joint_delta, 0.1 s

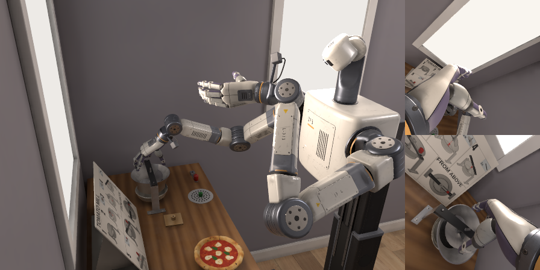R joints 32 37 -8 83 28 -75 -6, 638 -455 184, 0 -23 -97, 100 4 -1, 96, tips 15 -12 123, 24 105 125, 6 106 125, -10 40 66, -22 39 59. L joints 73 13 -32 128 38 -84 136, 463 -57 670, 20 -98 4, -97 -19 17, 96, tips 15 12 123, 21 -106 124, 4 -106 125, -13 -107 122, -28 -104 102. Torso joints 853. Camera 792 916 965, -25 -87 -42, -96 27 0

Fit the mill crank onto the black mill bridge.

R478513513527517511486500t500504501i500497501m500497500l500500500 L501499500501500499501500
